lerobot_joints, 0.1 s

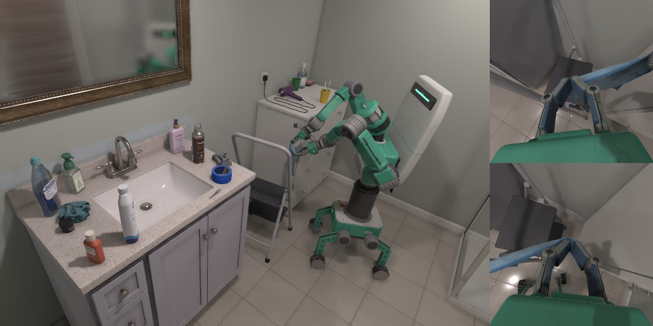R joints 155 -1 29 113 110 39 95, 530 -156 809, 55 -22 -81, -27 -96 7, 3. L joints 141 1 55 120 -114 -59 137, 494 4 809, 81 -5 -59, 7 -98 18, 2. Torso joints 31. Base. Camera 634 1697 1742, 10 -84 -53, -98 -16 7
{"right_j1.pos": 155.1, "right_j2.pos": -1.5, "right_j3.pos": 29.3, "right_j4.pos": 113.0, "right_j5.pos": 109.9, "right_j6.pos": 38.8, "right_j7.pos": 94.8, "right_grip.pos": 2, "left_j1.pos": 141.0, "left_j2.pos": 0.9, "left_j3.pos": 54.9, "left_j4.pos": 119.6, "left_j5.pos": -114.0, "left_j6.pos": -59.3, "left_j7.pos": 136.7, "left_grip.pos": 2, "t1.pos": 31.0, "forward.pos": 0.0, "left.pos": 0.0, "turn_left.pos": 0.0}

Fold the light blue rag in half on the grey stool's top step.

{"right_j1.pos": 155.1, "right_j2.pos": -1.5, "right_j3.pos": 29.3, "right_j4.pos": 113.0, "right_j5.pos": 110.0, "right_j6.pos": 38.9, "right_j7.pos": 94.8, "right_grip.pos": 0, "left_j1.pos": 141.0, "left_j2.pos": 0.9, "left_j3.pos": 54.9, "left_j4.pos": 119.6, "left_j5.pos": -113.9, "left_j6.pos": -59.3, "left_j7.pos": 136.7, "left_grip.pos": 0, "t1.pos": 31.0, "forward.pos": 0.0, "left.pos": -0.1, "turn_left.pos": 0.0}
